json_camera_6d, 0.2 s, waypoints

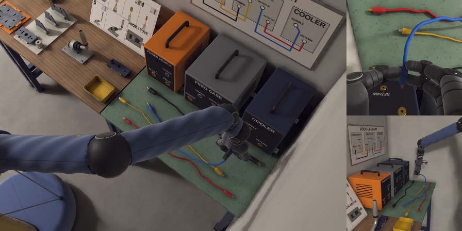R 252 152 1404, 8 37 93, -78 -56 29, 6, tips 0 -16 158, 15 12 161, -15 14 160. Base. Camera 2281, -1 -45 -90
{"arm": {"position": [0.252, 0.152, 1.404], "rotation": [-0.621, 0.745, -0.244, -0.780, -0.557, 0.285], "gripper": 0.006, "thumb": [0.000, -0.016, 0.158], "index": [0.015, 0.012, 0.161], "middle": [-0.015, 0.014, 0.160]}, "base": [0.000, 0.000, 0.000]}

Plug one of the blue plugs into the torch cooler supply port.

{"arm": {"position": [0.264, 0.138, 1.411], "rotation": [-0.551, 0.790, -0.268, -0.831, -0.494, 0.254], "gripper": 0.000, "thumb": [0.000, -0.007, 0.153], "index": [0.015, 0.002, 0.156], "middle": [-0.015, 0.006, 0.156]}, "base": [0.000, 0.000, 0.000]}
